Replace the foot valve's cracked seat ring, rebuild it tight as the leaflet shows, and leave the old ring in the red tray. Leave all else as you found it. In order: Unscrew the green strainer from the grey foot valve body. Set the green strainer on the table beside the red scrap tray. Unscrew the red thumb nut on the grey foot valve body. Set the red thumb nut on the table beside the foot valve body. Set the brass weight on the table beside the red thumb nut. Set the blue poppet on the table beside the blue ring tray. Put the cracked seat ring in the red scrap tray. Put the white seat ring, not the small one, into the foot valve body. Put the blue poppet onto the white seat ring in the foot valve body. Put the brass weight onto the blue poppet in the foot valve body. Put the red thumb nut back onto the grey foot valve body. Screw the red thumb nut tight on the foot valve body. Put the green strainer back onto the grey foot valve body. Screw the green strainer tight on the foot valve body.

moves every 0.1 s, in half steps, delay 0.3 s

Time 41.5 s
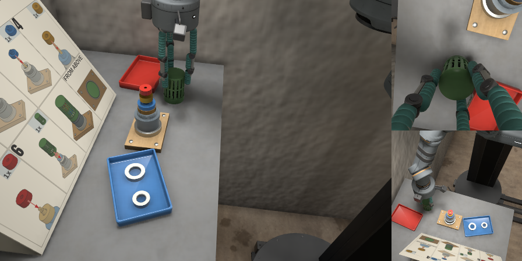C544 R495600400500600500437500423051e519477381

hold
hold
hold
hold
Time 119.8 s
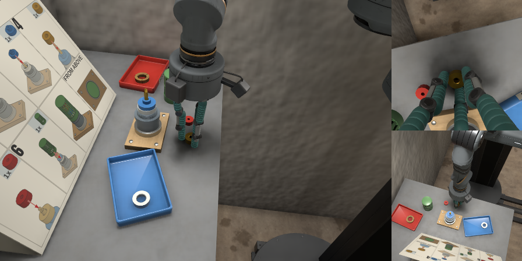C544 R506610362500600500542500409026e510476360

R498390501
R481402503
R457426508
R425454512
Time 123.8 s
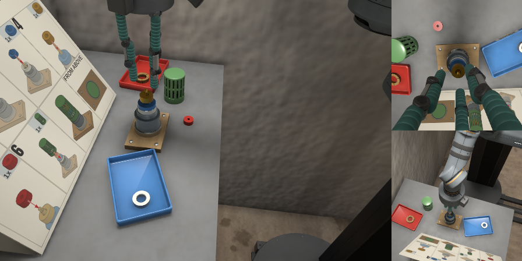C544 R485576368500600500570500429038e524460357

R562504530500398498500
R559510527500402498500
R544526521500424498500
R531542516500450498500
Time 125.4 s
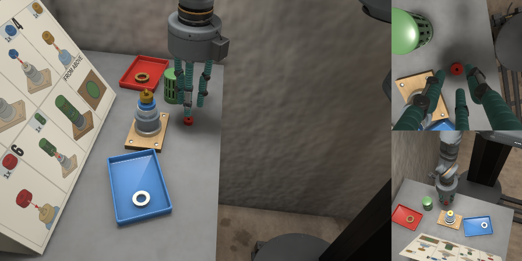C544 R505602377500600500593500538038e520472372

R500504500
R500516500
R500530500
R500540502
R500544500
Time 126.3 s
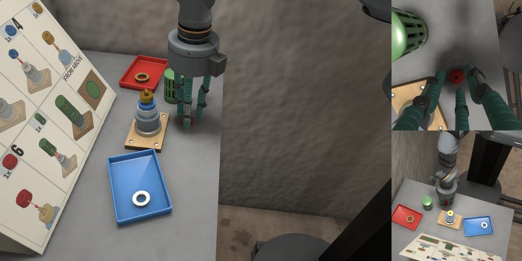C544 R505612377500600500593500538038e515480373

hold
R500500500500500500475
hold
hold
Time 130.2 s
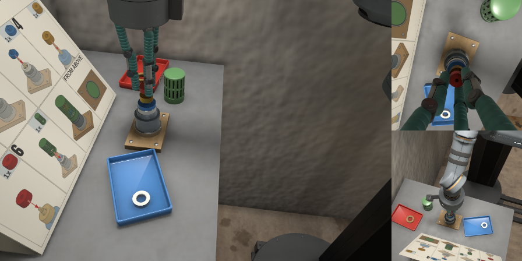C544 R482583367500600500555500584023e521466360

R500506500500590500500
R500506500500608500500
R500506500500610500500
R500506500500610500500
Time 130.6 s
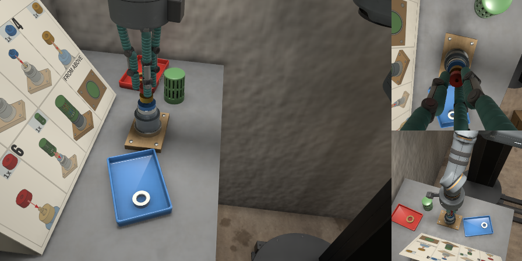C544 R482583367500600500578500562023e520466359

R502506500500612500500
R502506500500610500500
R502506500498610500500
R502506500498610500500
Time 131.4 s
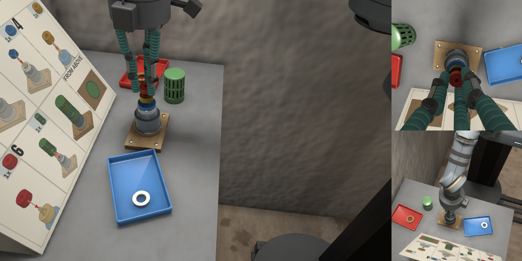C544 R482583367500600500557500418023e519465357

R502506499500610500500
R502506499500610500500
R502506499500610500500
R502506499500612500500
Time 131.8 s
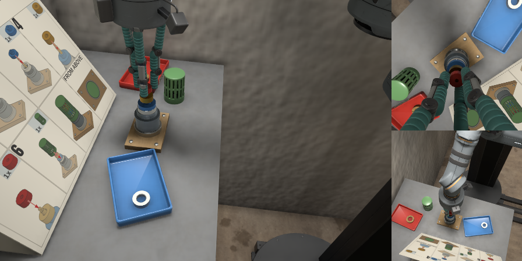C544 R482583367500600500479500402023e518464355

R502506499500612500500
R500506498500612500500
R500506500500610500500
R500506500500610500500
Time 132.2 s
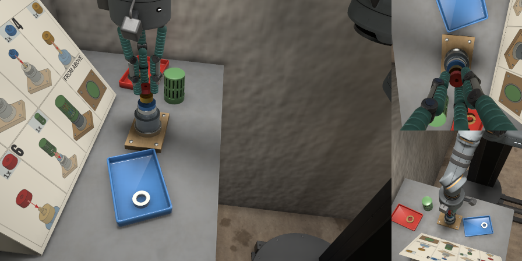C544 R482583367500600500414500449023e517464354

R500506500500610500500
R500506500500610500500
R500506500500610500500
R500506500500610500500
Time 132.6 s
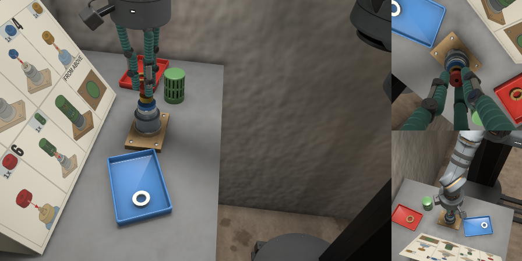C544 R482583367500600500404500528023e517465352

R500506500500610500500
R500506500500612500500
R502506500500610500500
R502506500500610500500
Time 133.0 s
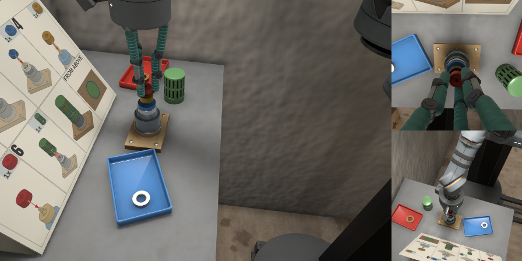C544 R482583367500600500455500589023e517466350

R502506500500604500500
R502506500500566498500
hold
R502506500500504500500
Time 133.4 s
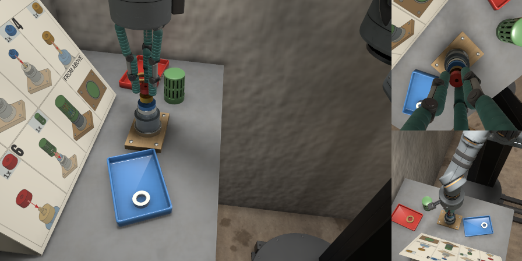C544 R482583367499600500532500595023e517467348

R502506500500502500500
hold
R502504500500500500507
R502502500
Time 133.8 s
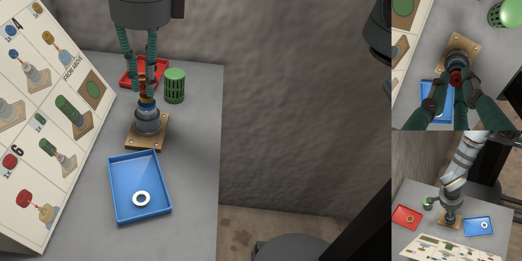C544 R482583367500600500542500591023e517467347

R502500500500500498510
hold
hold
hold
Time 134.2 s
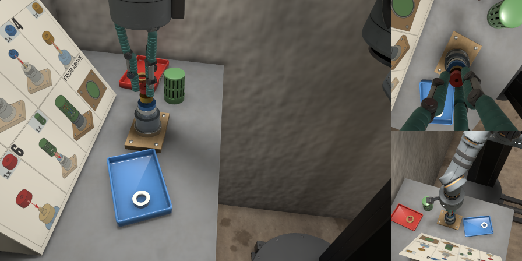C544 R482583367500600500542500591027e517467347

R500500500500492500500
R500500500500454500500
R500500500500414500500
R500500500500394500500
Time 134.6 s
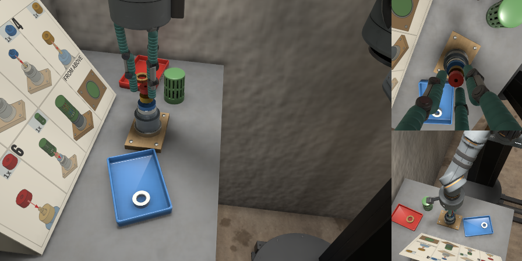C544 R482583367500600500540500591033e517467347

R500500502500392500500
R500500500500390500500
R500500500498390500500
R498500500498390500500
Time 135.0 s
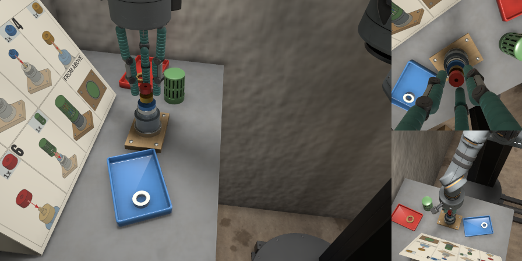C544 R482583367500600500470500595033e517466349

R500500500500392500500
R500500500500392502500
R500500500500390500500
R500500502500390500500
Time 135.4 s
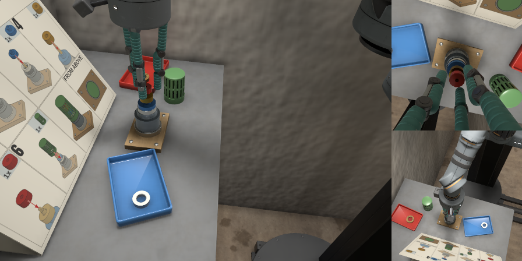C544 R482583367500600500410500544033e517465351

R500500500498392500500
R500500500498392500500
R500500500500390500500
R500500500500390500500
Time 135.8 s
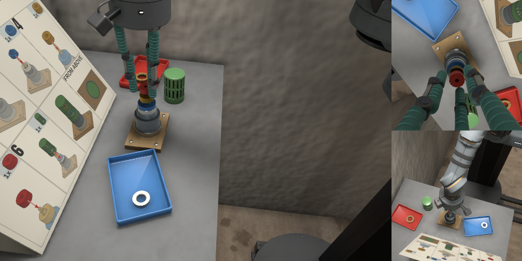C544 R482583367500600500407500464033e517464353

R500500500500392500500
R500500500500390500500
R500500500500392500500
R500500500498390500500
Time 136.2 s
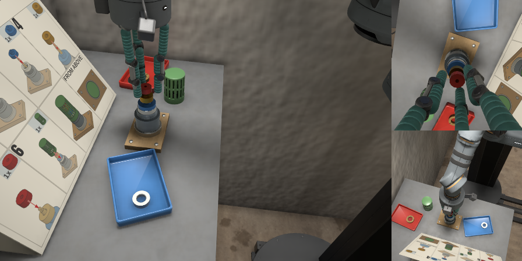C544 R482583367500600500463500407033e517464354

R500500500498392500500
R498500500500392500500
R498500500500392500500
R500500500500392500500
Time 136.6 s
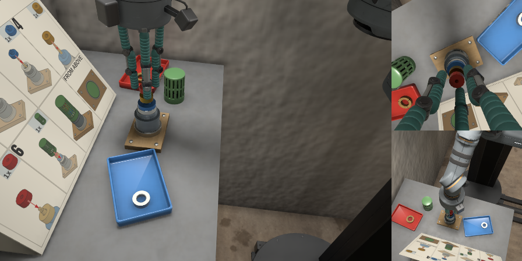C544 R482583367500600500543500410033e518464356

R502500500500390500500
R500500500500390500500
R500500500500392500500
R500502500500390500500
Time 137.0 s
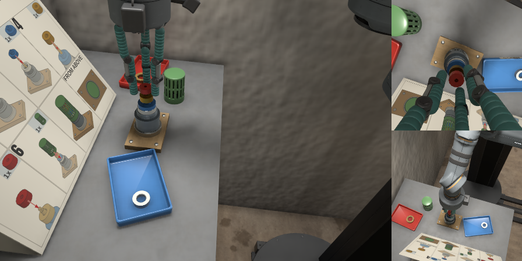C544 R482583367500600500595500469033e519465358

R500502500500390500500
R500500500500390500500
R500498500500398500500
R500500500500436500500
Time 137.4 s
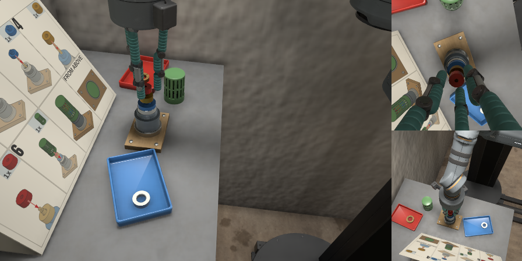C544 R482583367500600500588500548033e520466359

hold
R500500500
R500500500500500500480
R500500500
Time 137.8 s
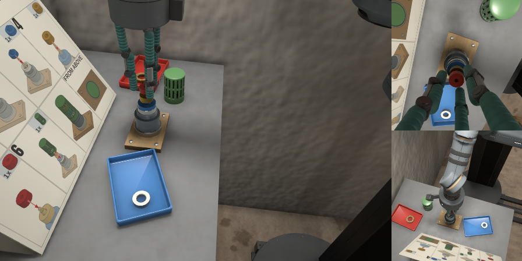C544 R482583367500600500554500584033e520466360

hold
hold
hold
hold
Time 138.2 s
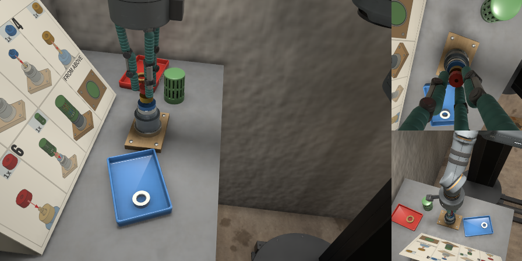C544 R482583367500600500554500584024e520466360

R502500500500508500500
R502500500500546500500
R502500500500586500500
R502500500500606500500
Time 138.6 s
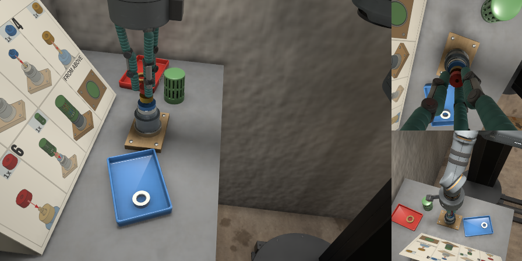C544 R482583367500600500556500583023e520466360

R502500500500610500500
R502500500500612500500
R502500500500610500500
R500500498500610500500
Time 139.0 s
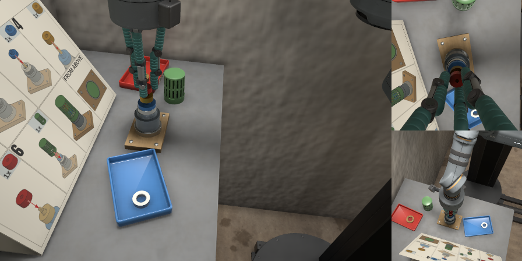C544 R482583367500600500597500526023e520465359

R500500498500610500500
R500500498500608500500
R500500498500608500500
R500500498500610500500
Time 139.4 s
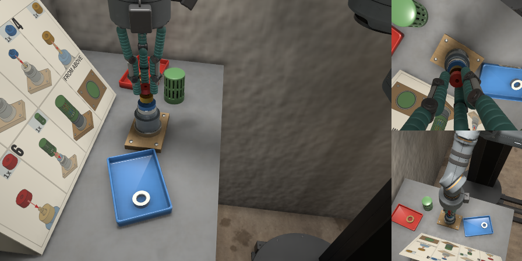C544 R482583367500600500585500447023e519465357

R500500500500610500500
R500500500500610500500
R500500500500608500500
R500500500500608500500
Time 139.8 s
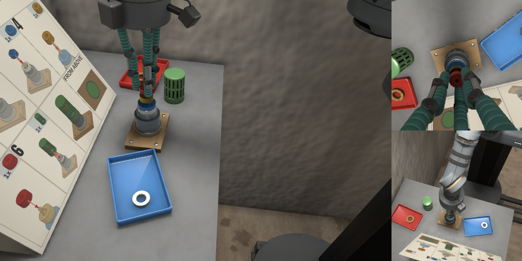C544 R482583367500600500518500402023e518465356

R500500500500610500500
R500500500500610500500
R500500500500610500500
R500500500500610500500
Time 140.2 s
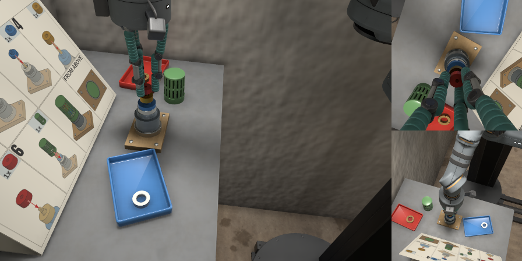C544 R482583367500600500441500419023e517464354

R500500500500608500500
R500500500500610500500
R500500500500608500500
R502500500500608500500
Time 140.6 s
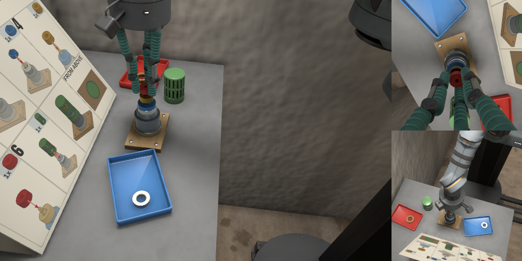C544 R482583367500600500401500488023e517465352

R502500500500610500500
R502500500500610500500
R502500500500608500500
R502500500500610500500
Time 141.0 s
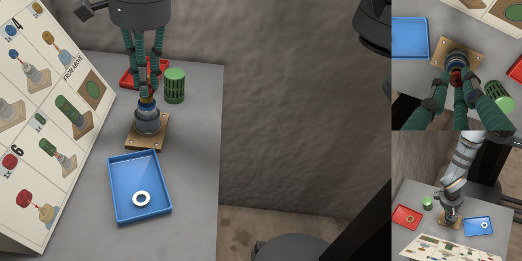C544 R482583367500600500424500565023e517466350

R502500500500610500500
R502500500500608500500
R504500501500602500500
R504500501500564500500
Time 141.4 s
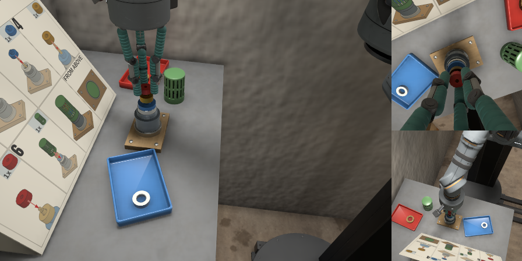C544 R482583367500600500495500600023e517467348

hold
hold
R504500501500500500500
hold
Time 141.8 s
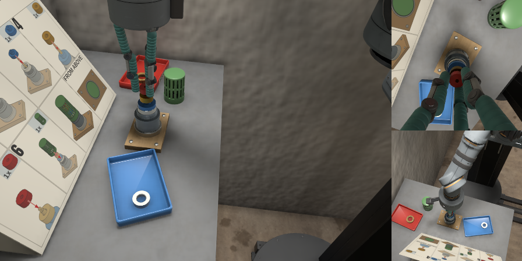C544 R482583367500600500542500591023e517467347

R504500501500500500510
hold
hold
hold
R498500500502490500500
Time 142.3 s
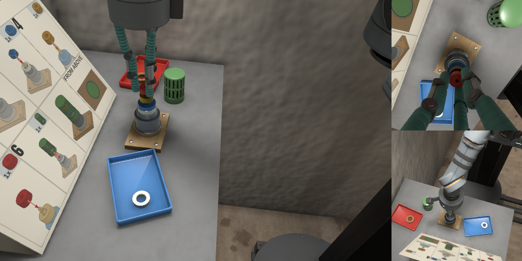C544 R482583367500600500543500590025e517467347

R498500500500452500500
R499500498500414500500
R500500500500396500500e499490514
R500500500500392500500
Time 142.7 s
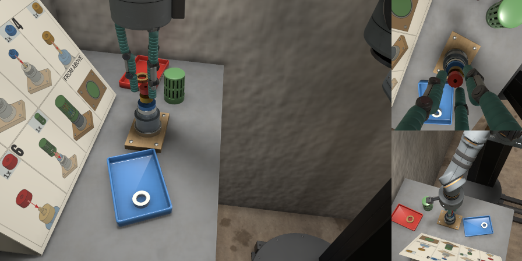C544 R482583367500600500536500593033e517467347

R500500502500390500500
R498498500500390500500
R500500498498390500500
R500500500498392500500
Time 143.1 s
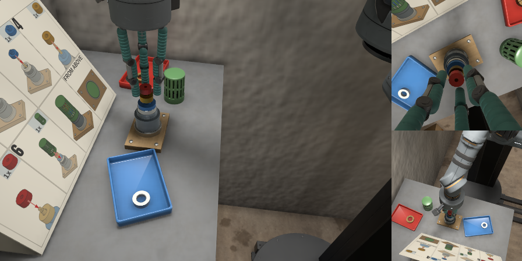C544 R482584367500600500461500592033e517466350

R500500502500392500500
R500500500500392500500
R500500498498392500500
R500500500498392500500
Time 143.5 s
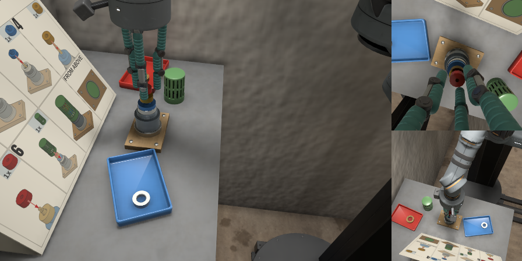C544 R482583367500600500406500534033e517465352

R500500502500392500500
R500500500500392500500
R500500500500390500500
R500500500498390500500
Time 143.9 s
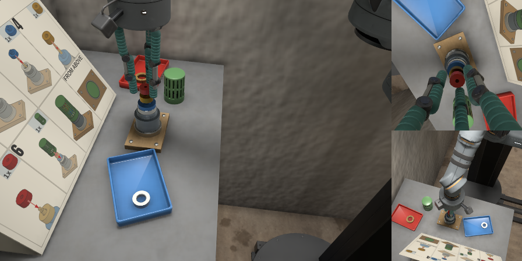C544 R482583367500600500411500455033e517465353

R500500500498390500500
R500500500500390500500
R500500500500392500500
R500500500500392500500
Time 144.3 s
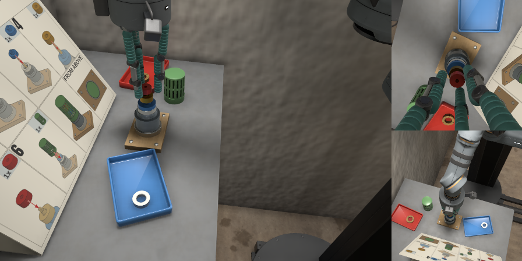C544 R482583367500600500473500404033e518465355

R500500500500392500500
R500500500500392500500
R500500500500390500500
R500500500500390500500
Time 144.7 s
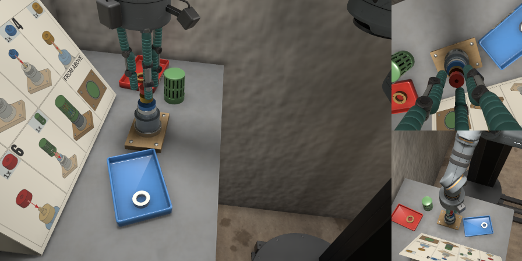C544 R482583367500600500551500414033e519465357

R500500500500390500500
R500500500500390498500
R500500500500390498500
R498500500500392500500
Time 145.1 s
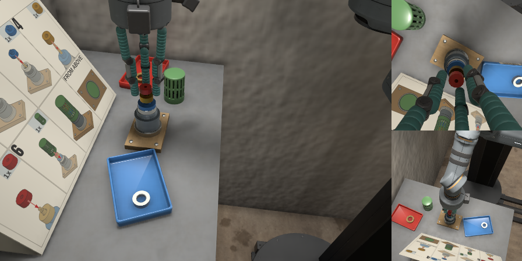C544 R482583367499600500598501479033e520465358

R498500500498392500500
R500500502500400500500
R500500502500436500500
hold
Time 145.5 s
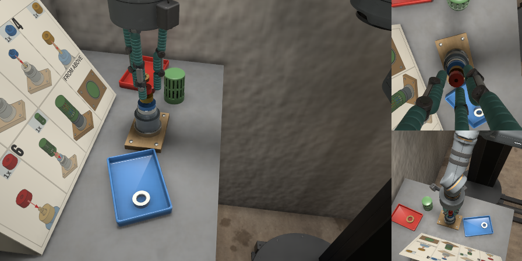C544 R482583367500600500582500557033e520466359

hold
R500500500500500500480
hold
hold
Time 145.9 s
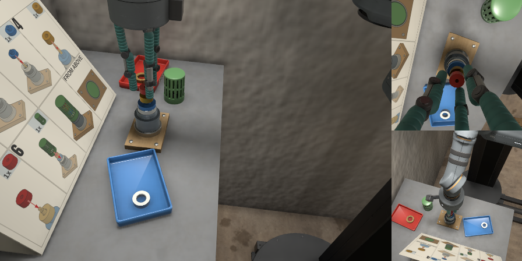C544 R482583367500600500554500584033e520466360

hold
hold
hold
R500500500500508500500
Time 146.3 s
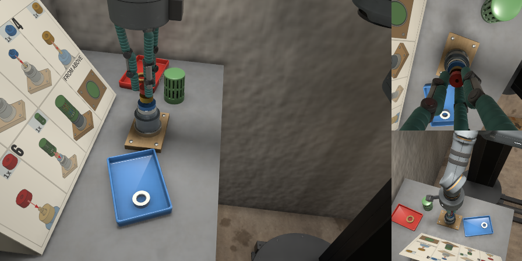C544 R482583367500600500554500584024e520466360

R502500500500546500500
R502500500500588500500
R500500498500606500500
R500500498500610500500
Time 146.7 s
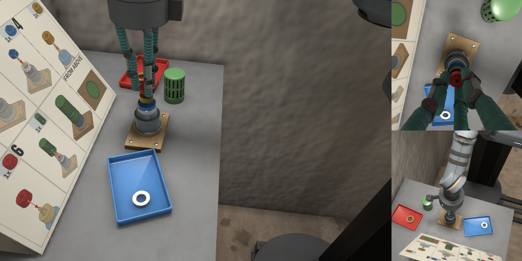C544 R482583367500600500559500581023e520466360

R500500498500610500500
R500500498500610500500
R500500498500608500500
R500500498500610500500
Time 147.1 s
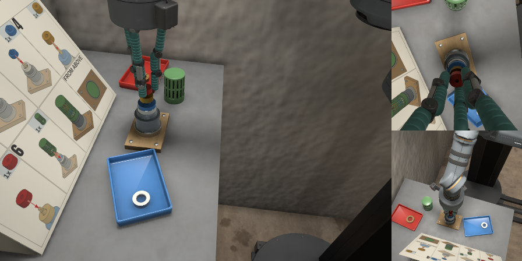C544 R482583367500600500599500515023e519466359

R500500498500610500500
R500500500500608500500
R500500500500608500500
R500500500500610500500
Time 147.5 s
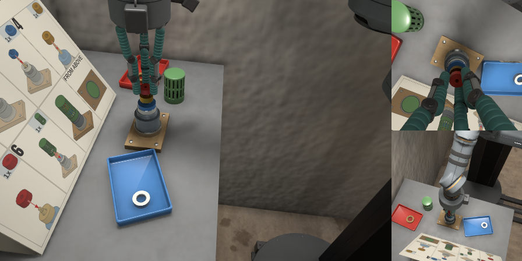C544 R482583367500600500579500438023e519465357

R500500500500610500500
R500500500500610500500
R500500500500610500500
R500500500500610500500
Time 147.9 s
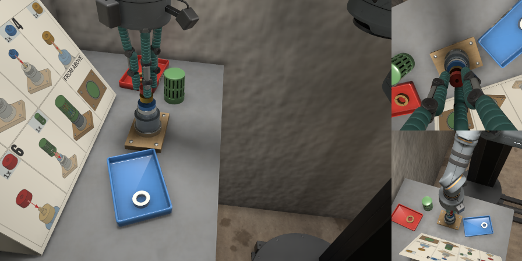C544 R482583367500600500509500400023e518465356

R500500500500610500500
R500500500500610500500
R500500500500610500500
R500500500500608500500
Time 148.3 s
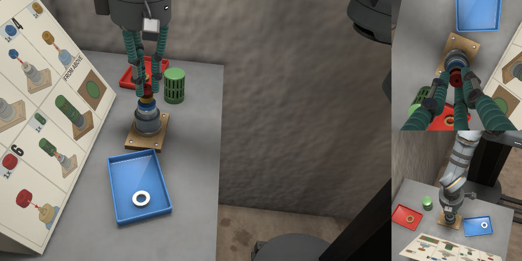C544 R482583367500600500433500425023e517465354

R502500500500608500500
R502500500498610500500
R502500500498610500500
R502500500500610500500
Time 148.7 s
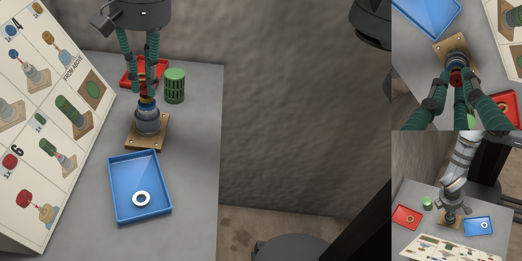C544 R482583367499600500400499498023e517465352

R502500500500610500500
R502500500498608500500
R502500500498608500500
R502500500500610500500
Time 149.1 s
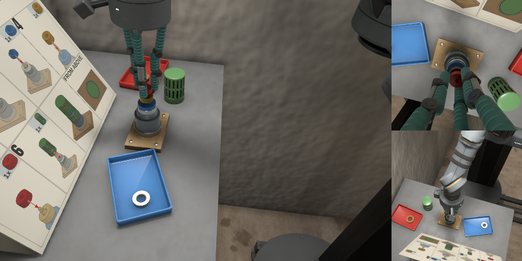C544 R482583367499600500431499572023e517466350

R504500501500610500500
R504500501500602500500
R504500501498564500500
hold
